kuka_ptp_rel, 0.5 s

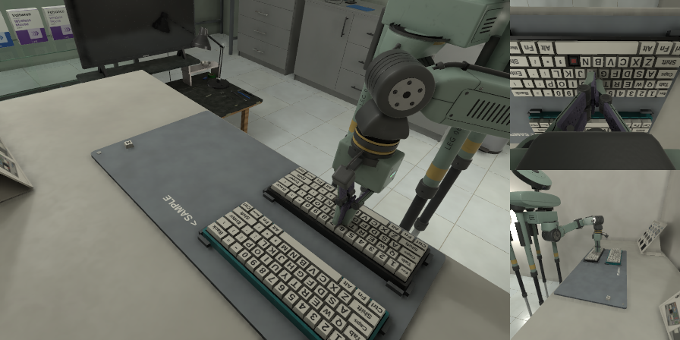R joints -88 97 75 126 -104 -97 132, 566 154 52, 0 0 -100, -14 99 0, 0. Torso joints 619. Camera 949 334 440, -51 -59 -62, -79 60 8

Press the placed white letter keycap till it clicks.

PTP_REL {A1 2.90, A2 2.26, A3 -2.81, A4 -1.46, A5 -3.42, A6 -1.00, A7 -5.33}
GRIP(23.0)
SET_torso({t1 0.9})
